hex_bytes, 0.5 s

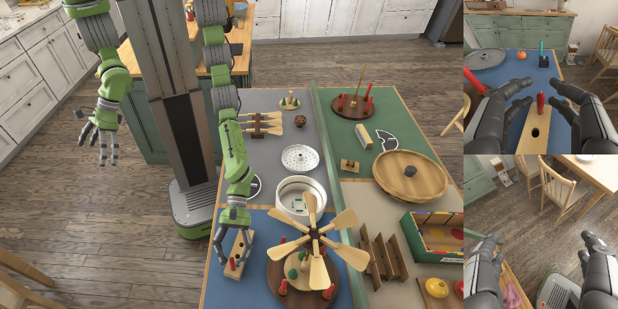R -481 563 594, -41 79 -46, -74 0 67, 126, tips 18 -74 147, 18 74 147, -18 74 147, -18 -74 147. L -57 739 301, -13 44 -89, -99 -1 15, 26, tips 18 21 147, 18 -21 147, -18 -21 146, -18 21 146. Base. Camera 839, -5 71 70, 100 8 0

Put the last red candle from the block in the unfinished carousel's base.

8008008008008008000008008008008008008008008008008008008007EB80280B800800800D8A8007CF7FC8008387FD8008297FB8007D5801800800800
